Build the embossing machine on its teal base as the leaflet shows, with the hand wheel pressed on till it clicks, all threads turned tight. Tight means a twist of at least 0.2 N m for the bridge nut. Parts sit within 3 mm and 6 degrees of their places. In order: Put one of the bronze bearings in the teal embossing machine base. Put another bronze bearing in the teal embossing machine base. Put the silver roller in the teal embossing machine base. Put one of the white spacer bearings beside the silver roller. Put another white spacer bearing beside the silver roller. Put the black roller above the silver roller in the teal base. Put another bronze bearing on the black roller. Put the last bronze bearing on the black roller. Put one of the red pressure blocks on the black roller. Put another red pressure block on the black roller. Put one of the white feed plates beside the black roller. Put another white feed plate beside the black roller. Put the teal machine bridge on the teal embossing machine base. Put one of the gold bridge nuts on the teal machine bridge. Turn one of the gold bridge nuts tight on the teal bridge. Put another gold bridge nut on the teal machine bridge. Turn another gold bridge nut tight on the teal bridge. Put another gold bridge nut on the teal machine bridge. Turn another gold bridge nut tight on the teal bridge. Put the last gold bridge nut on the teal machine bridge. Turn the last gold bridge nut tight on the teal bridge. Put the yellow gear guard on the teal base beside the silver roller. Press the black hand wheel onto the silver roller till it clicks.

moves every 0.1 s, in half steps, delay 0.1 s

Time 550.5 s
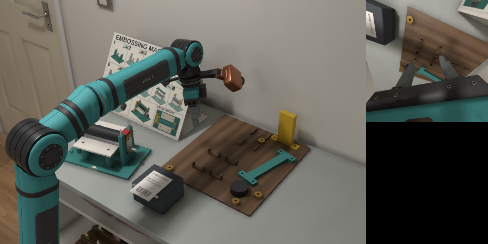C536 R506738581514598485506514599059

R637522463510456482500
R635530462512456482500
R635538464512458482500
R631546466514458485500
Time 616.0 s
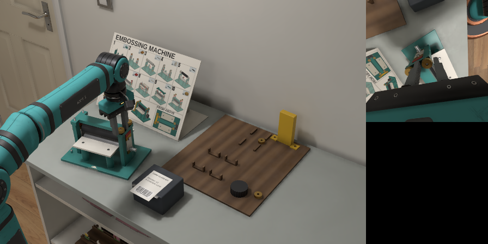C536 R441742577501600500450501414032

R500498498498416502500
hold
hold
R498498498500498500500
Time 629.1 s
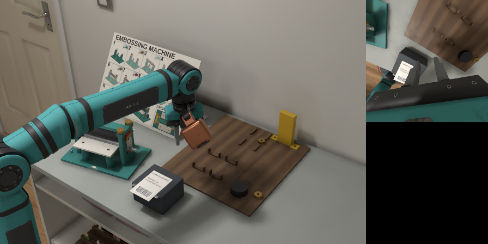C536 R496740555499600500599501514033

R635540444500474498500
R633544446500472498500
R631548445498472498500
R629552447499474496500
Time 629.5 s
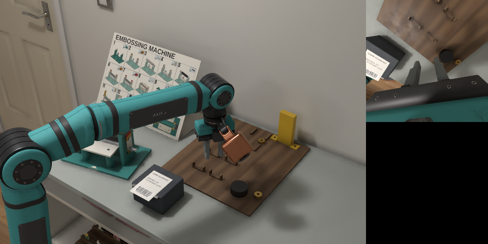C536 R521748546499600501595501531033

R624560448498474498500
R620570451500474498500
R608578456500474498500
R590584463500476498500
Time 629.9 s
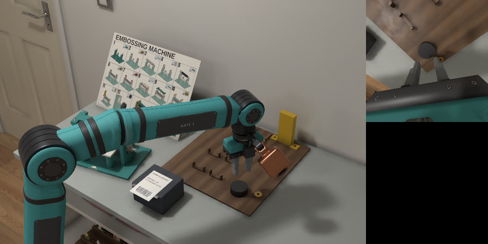C536 R541759538499600501590501544033

R561576473498482498500
R534560483498486498500
R514538493
hold
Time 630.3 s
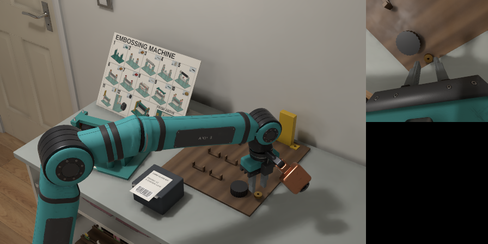C536 R549770534499600500585501552033

hold
hold
hold
R498504498
R498512498
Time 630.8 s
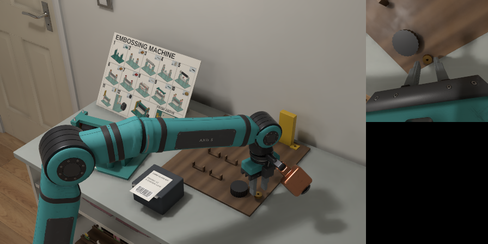C536 R549771535500600500585500553033

R498520498
R498524500
R498520500
R498514500
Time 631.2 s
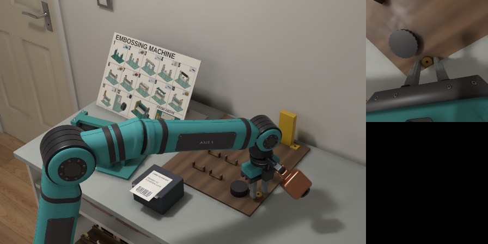C536 R549775534500600500585500553033

R498506500
hold
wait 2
R498498498500500500467
hold
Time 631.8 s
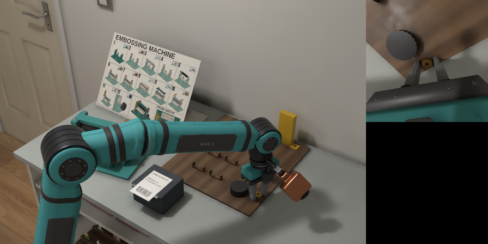C536 R549776535500600500585500553033

hold
hold
R498494500
R498486500500498500500
R496470499500492500500
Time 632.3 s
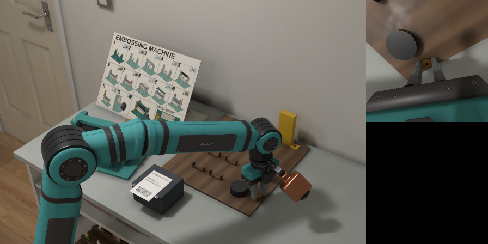C536 R549777534500600500585500553024

R487446501500470500500
R476422507500442500500
R453408516500414500500
R431404526500396500500
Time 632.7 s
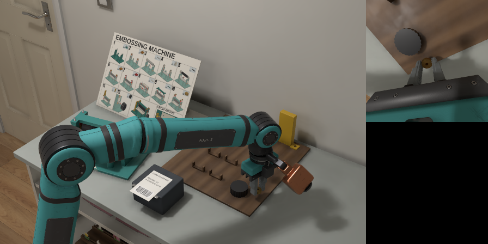C536 R547768535500600500573501569024

R410410535502388500500
R397418541502384500500
R390430543502384500500
R386440544502384500500
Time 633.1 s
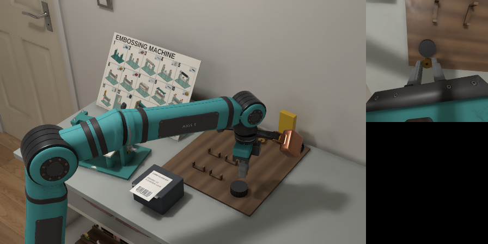C536 R536755540500600499526501596024

R381446545502384500500
R379450547502382500500
R377456546500382502500
R377460548500382502500
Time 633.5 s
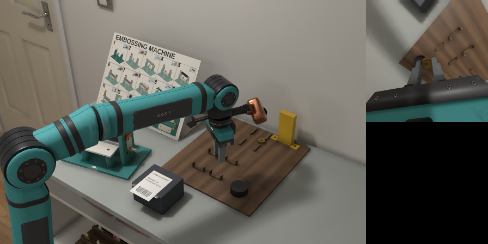C536 R515745549501600499453501588024

R377464548500384502500
R374468550502384502500
R372470549502384502500
R372472549502384502500
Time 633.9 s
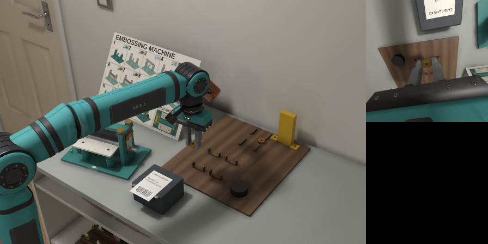C536 R495740557501600499408501540024

R372476549502382502500
R372478549500382502500
R372478549500382502500
R372480549500384502500
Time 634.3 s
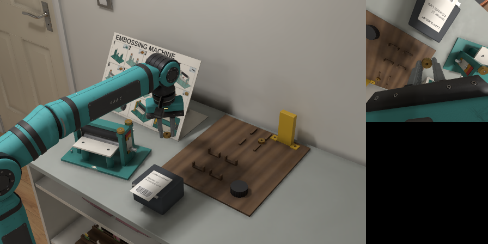C536 R474736565501600500403501475024

R374484550500384502500
R374486550499384504500
R372488551499382504500
R372488551499382504500
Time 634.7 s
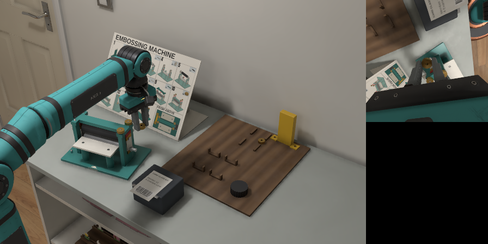C536 R454734573501600500440501420024

R372490551500382502500
R372492551500382502500
R372496551500384502500
R372498551500384502500
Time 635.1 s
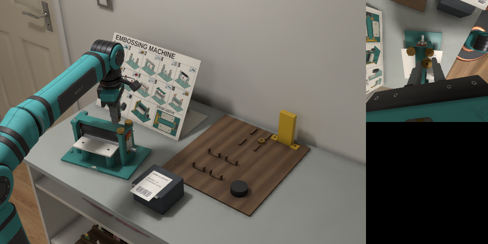C536 R433732582501600500503500400024

R372502551500384502500
R374506550500384502500
R383514546500390502500
R397520541500402502500
